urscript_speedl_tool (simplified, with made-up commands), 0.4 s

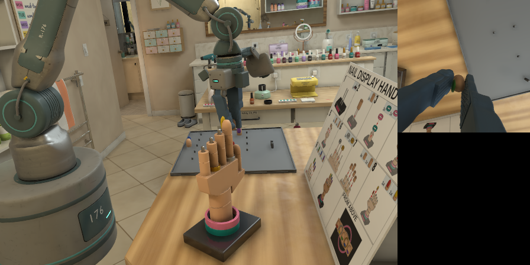R 68 261 801, 2 100 -1, 66 0 75, 17. Camera 1291, -3 33 95, 100 10 0

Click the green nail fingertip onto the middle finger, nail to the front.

speedl(in_tool([-0.104, -0.154, -0.136, -0.01, -0.05, 1.31]), a=5)
rq_move(254)
